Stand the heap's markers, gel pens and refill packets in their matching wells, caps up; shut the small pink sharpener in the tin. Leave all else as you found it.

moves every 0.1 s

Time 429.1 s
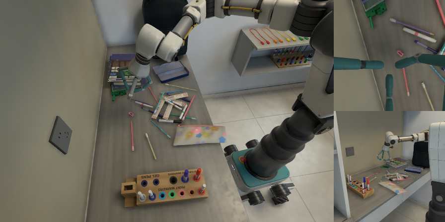C552 R451641383458591498576534444024t500482667i516510667m484509668e541574454

R486543559496524466500e482500477
R488547551497522471500
R491550538499517478500
R495549527500512485500
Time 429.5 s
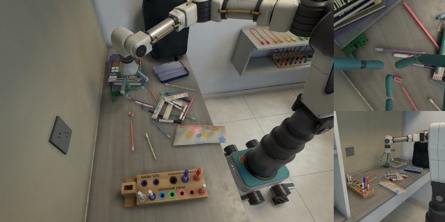C552 R449657402491600499566505425024t500482667i516510667m484509668e535575447

R498540515
R500527507501503497500
R501513502
hold
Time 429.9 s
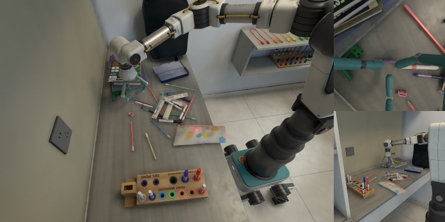C552 R448668406499600500562501421024t500482667i516510667m484509668e533579442

hold
hold
hold
R501501499
R501505499
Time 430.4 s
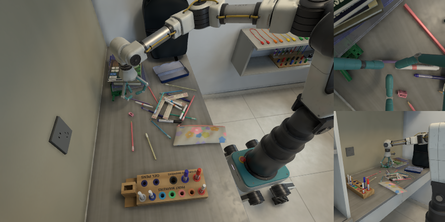C552 R448669406499600500562501421024t500482667i516510667m484509668e533580442

R501511499500500499500
R502516499
R501520499
R501521499
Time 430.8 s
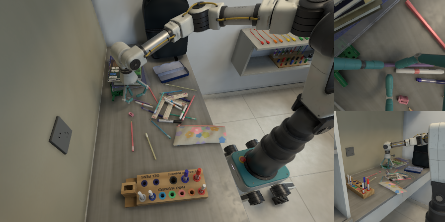C552 R448674405500600500562500421024t500482667i516510667m484509668e533582441

R501517500
R501511500
R502505499
R502502499
